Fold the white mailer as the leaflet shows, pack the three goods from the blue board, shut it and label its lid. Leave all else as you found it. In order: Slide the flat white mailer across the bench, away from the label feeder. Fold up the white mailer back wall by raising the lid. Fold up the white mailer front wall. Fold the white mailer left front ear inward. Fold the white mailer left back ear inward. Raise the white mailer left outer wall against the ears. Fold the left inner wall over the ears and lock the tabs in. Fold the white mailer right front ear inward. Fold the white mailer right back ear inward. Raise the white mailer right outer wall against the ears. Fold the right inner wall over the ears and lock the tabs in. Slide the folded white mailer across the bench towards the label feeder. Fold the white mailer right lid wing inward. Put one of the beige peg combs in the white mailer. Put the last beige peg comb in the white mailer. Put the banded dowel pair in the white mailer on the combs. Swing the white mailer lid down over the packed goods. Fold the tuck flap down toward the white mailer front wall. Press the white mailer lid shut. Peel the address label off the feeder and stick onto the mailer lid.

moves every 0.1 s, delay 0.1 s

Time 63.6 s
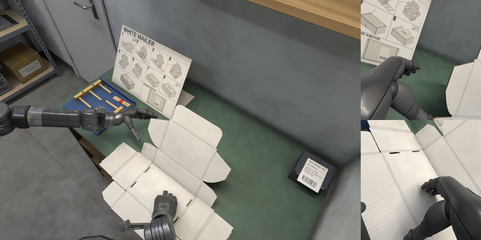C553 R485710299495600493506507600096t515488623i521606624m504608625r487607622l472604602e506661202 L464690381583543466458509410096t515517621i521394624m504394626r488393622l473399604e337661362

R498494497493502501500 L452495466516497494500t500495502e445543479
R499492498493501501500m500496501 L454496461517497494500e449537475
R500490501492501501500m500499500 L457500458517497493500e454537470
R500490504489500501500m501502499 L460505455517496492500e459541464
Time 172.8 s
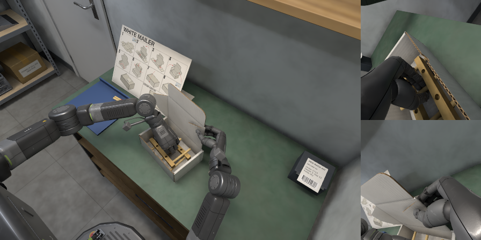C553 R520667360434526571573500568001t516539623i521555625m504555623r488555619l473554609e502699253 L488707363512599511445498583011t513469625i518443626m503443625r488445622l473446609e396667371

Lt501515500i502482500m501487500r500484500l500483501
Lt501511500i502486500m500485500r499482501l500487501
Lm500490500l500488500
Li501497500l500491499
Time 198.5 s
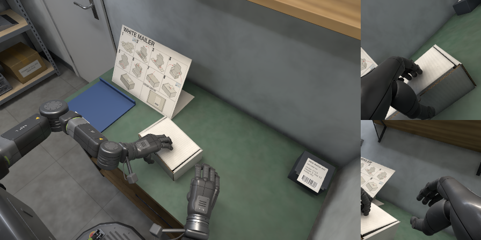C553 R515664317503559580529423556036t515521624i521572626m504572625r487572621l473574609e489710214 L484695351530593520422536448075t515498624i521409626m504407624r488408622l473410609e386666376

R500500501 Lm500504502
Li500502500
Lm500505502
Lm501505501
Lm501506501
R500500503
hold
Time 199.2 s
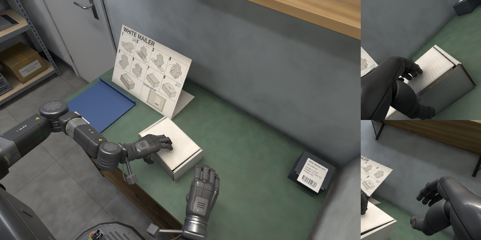C553 R515664317506560580529422556036t515521624i521572626m504572625r487572621l473574609e489710214 L483695351531593521423537449076t515498624i521408625m504407625r488408622l473410609e386667376

Lm501506501
hold
Lm501507501
hold
L499508501
L499510501
L499512500i500501500m501507501
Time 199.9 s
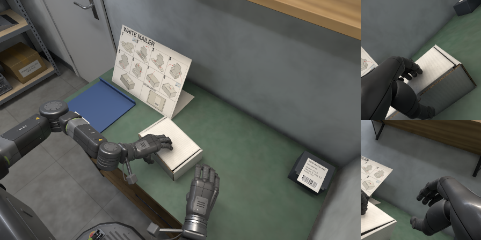C553 R515664317506560580529422556036t515521624i521572626m504572625r487572621l473574609e489710214 L483695351531593521423538449075t515498624i521409625m504407625r488408622l473410609e386667376

L500514500
L500515501m501508502
L500514501i500501500m501509502
Lm501510502
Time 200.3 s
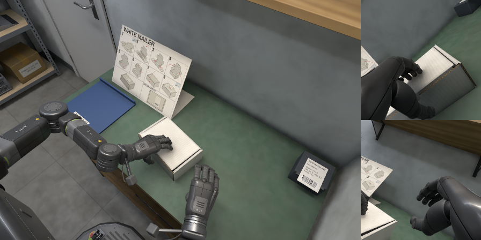C553 R515664317506560580529422556036t515521624i521572626m504572625r487572621l473574609e489710214 L483695351532592522423539449076t515498624i521408625m504406625r488408622l473410609e386668376

hold
Li500502500m501511502
hold
Rt499497501i499505501m500496498r500499500 Lm501512502
Rt499487502i498516502m501483487r501488495l501494499
Rt500475501i496526500m502474469r502471476l504478490 Lm501513502
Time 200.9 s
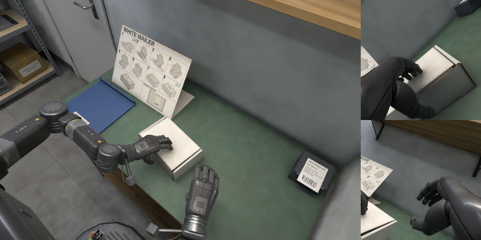C553 R515664317506560580529422556038t515520624i521575626m504569624r487571621l473574609e489710214 L483695351533592522424539449076t515498624i521408625m504406625r488408622l473409609e386668376

Rt500472498i495527497m502477460r502469455l507464469 Li500502501
Rt500479497i496518496m502489468r502482457l504473458
Rm501498480r501495473l502488462 Lm502514502
Rm500499491l500499482 Li499502500m502514501
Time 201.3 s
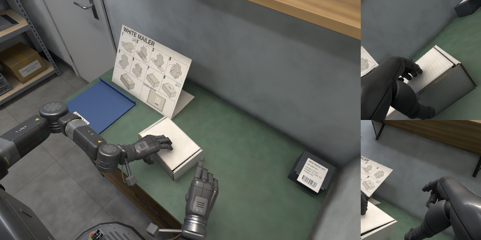C553 R515664317506560580529422556068t515491624i515604624m506543582r490539575l479538573e489710214 L483695351533592522424540449076t515498624i521408626m504406625r488408622l473409609e386668376

Rm500500495
R505501502t500507501i500497501r500501495l500501497 L500513502t500497500i500502500m501509501r500502500l500503501
R528503500499502499500t501513502i500492502l500501497e507495499 L499504504496502507500t500492500i500507500m500510500r500507500l500508501
R553505499499505497500t501516501i500489501 L498495507495503508500t500488500i500512500m500512500r500511500l500511500
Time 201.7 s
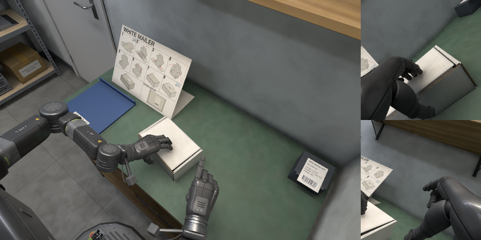C553 R516664317506560580529422556067t515492624i515604624m506544575r490539568l478539561e489710214 L483695351532592522423539449074t515497624i521409625m504406625r488409622l473412609e386668376

R568506498499507496500t500513500i500488500 L498485510496504508500t500488500m500512500r500511500
R569506497499507496500t500510500i500489500 L497478511497504506500t500489500i500512500m499512500r500512500e495477508
R567505496499507496500t500511500i500488500 L497473511498505505500t500490500i500512500m500511500r500512500l499505499
R566506496499508495500t500509500i500487500 L496474513498506506500t500491500i500512500m500512500r500513500l499511500
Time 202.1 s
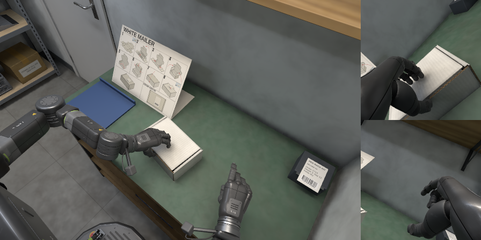C553 R543667316515561578530422555043t515508625i515589625m506544575r490540566l478539560e496705213 L483689354525595517418530452047t515483624i521422626m504419626r488423622l473422609e384662378

R564509497499509495500t500506500i500490500 L496478519497508509500t500491500i500513500m500512500r500513500l500512500
R563512497499510494500i500495500 L496481527497511511500t500490500i500512500m500513500r500508500l500512500
R561515497498511494500t500501500i500497500m500500499 L496484536496515514500t500490500i500506500m500512500r500506499l500505500
R560517497498512493500t500513498i501487498m500500497r500501498l501500498e510494519 L496487541496518517500t500496500i500505500m500506500r500504499l500504500
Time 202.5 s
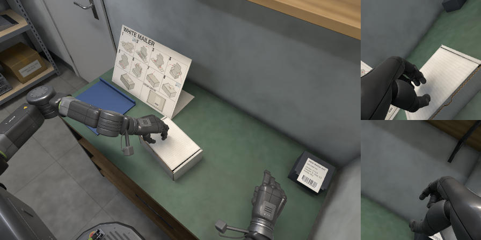C553 R570671315528560575531420552030t515515625i515577625m506544575r490540566l478539560e503699215 L481681362514598511409517462020t515472625i521438626m504435626r488437622l472436609e381653381

R560519497498512493500t500499500i500499500m500500499r500501500l501500500e510495523 L496488544495519519500t500496500m500504500r500503500
R559520498498512493500t500499500i500503500m500500501 L497489543495519519500t500497499i500504499m500502499
R559519498498512493500i499507501r500500501l500500501 L497489542495519518500t501491497i500505498m500504498
R554517498498511494500m500500501 L496489539495518517500t500499500i500499500m500500499
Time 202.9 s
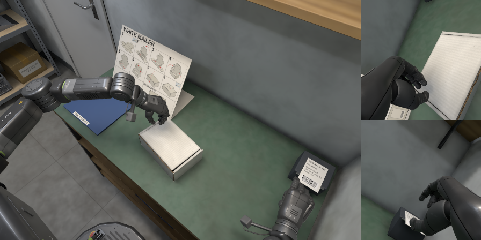C553 R595679313545559567532419549027t515518624i515575625m506544574r490541566l479539559e508696224 L479677380490599504401491486010t515466624i521442625m504441625r488440622l472438609e383644381

R535511499499508496500 L496493526497513511500i500498501m500499501
R512504501 L497497510i500497501
hold
hold
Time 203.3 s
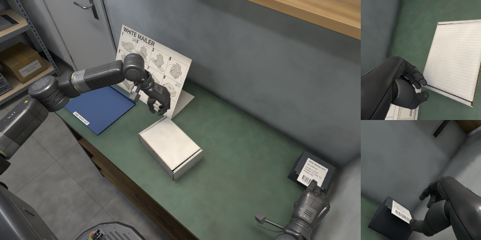C553 R608683313553557562532418547028t515517624i515577625m506544574r490541566l479539560e511693232 L478675388478597502403478502010t515466624i521441626m504440626r488440622l472438609e391640378

hold
hold
R499499500
L498501500
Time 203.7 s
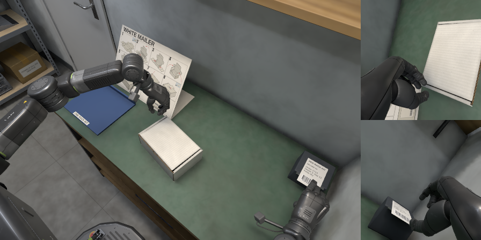C553 R608683313554557562532418547028t515517624i515577625m506544574r490541566l479539560e511693232 L478675388478597502403478501011t515466624i521441625m504440626r488440622l472438609e391640378

R498497499
hold
hold
hold
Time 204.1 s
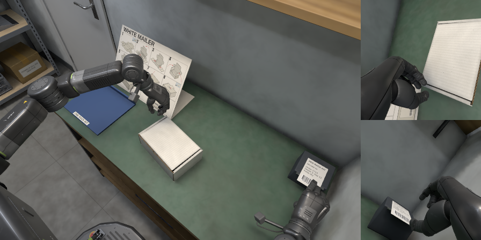C553 R608683313554557562532418547028t515517624i515577625m506544574r490541566l479539560e511693232 L478675388478597502402478501011t515466624i521441625m504440626r488440622l472438609e390640378

R505514503503500497500t500503500i500497500
R512529506507500494500t500509500i500491500
R515537511509500494500t500506500i500493500e492500555
R516527518506500496500t500512498i501489498m500500498r500500499l500500499e503483552 L499499501
